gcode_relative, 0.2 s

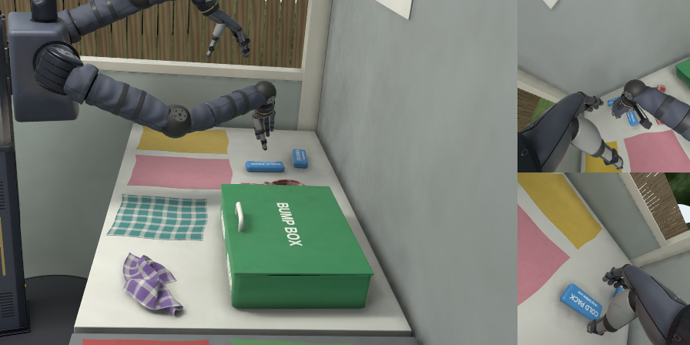R 707 -110 108, 20 -4 -98, 19 98 0, 81, tips 15 -1 125, 21 95 126, 4 95 125, -12 96 122, -28 96 106. L 569 -111 398, 0 0 -100, -100 0 0, 96, tips 15 12 123, 21 -106 124, 4 -106 125, -13 -107 122, -28 -104 102. Base. Camera -28 -1933 832, 34 85 -39, 94 -34 8

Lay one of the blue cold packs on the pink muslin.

T1 G91 G1 X0.0 Y0.0 Z0.0 A0.0 B0.0 C0.0 S81.5
